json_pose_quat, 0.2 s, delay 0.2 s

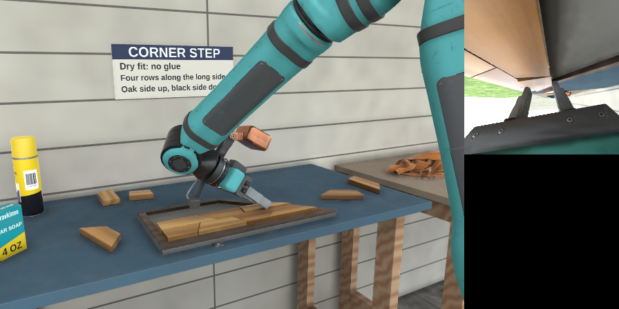R 515 266 38, 19 -76 -62, 94 33 -11, 42. Camera -312 429 325, 97 -12 -20, -12 -99 -1
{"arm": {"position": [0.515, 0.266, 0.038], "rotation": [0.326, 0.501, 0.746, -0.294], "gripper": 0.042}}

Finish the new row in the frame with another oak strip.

{"arm": {"position": [0.515, 0.265, 0.037], "rotation": [0.326, 0.500, 0.746, -0.294], "gripper": 0.058}}
